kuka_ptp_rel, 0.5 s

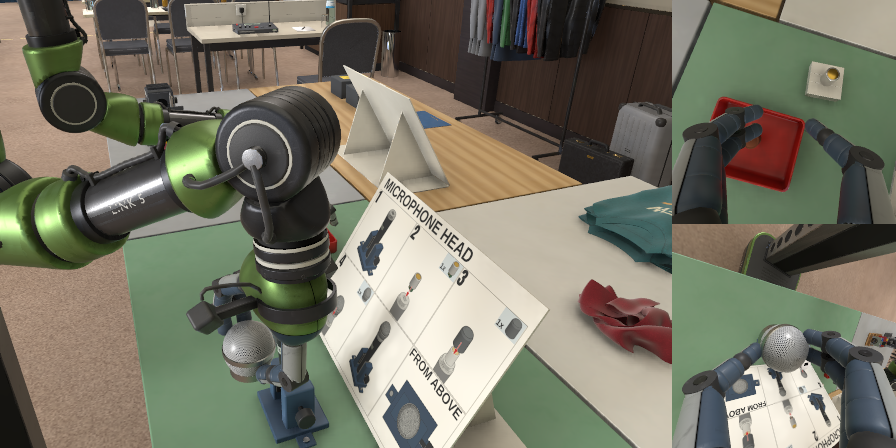R joints 29 -4 119 -5 -110 -150, 346 -333 269, -27 47 -84, -40 74 54, 43, tips 0 -32 144, 12 28 146, -12 29 146. L joints 17 -3 81 49 -55 62, 546 294 84, 49 18 -85, 37 -93 2, 46, tips 0 32 145, 12 -31 146, -12 -31 147. Torso joints 816. Base. Camera 333 -773 632, 19 86 -46, 98 -21 1

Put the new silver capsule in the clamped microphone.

R: PTP_REL {A1 0.12, A2 -0.20, A3 0.30, A4 0.05, A5 -0.02, A6 -0.10}
R: GRIP(28.5)
L: PTP_REL {A1 -7.72, A2 16.37, A3 -16.50, A4 -9.77, A5 2.50, A6 27.48}
L: GRIP(51.6)
L: SET_thumb({thumb_x 0.0, thumb_y 1.3, thumb_z 0.0})
L: SET_index({index_x 0.0, index_y -1.3, index_z 0.0})
L: SET_middle({middle_x 0.0, middle_y -1.6, middle_z 0.0})
